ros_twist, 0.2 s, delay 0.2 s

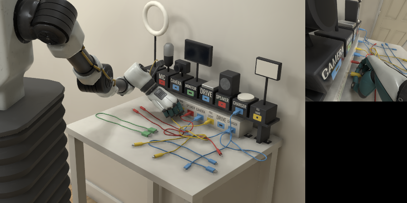R 547 -402 9, 34 -33 -88, -60 -80 7, 0, tips 18 34 106, 19 54 109, 7 45 63, -10 43 56, -22 42 51. Base. Camera -1090 -732 809, 88 23 -41, 26 -97 1

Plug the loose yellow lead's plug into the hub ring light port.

twist: {linear: {x: 0.002, y: -0.001, z: 0.005}, angular: {x: 0.01, y: 0.01, z: -0.01}}
gripper: {position: 0.000}
thumb: {thumb_x: 0.000, thumb_y: 0.000, thumb_z: 0.000}
index: {index_x: 0.000, index_y: 0.000, index_z: 0.000}
middle: {middle_x: 0.000, middle_y: 0.000, middle_z: 0.000}
ring: {ring_x: 0.000, ring_y: 0.000, ring_z: 0.000}
little: {little_x: 0.000, little_y: 0.000, little_z: 0.000}
cmd_vel: {linear: {x: 0.000, y: 0.000}, angular: {z: 0.00}}
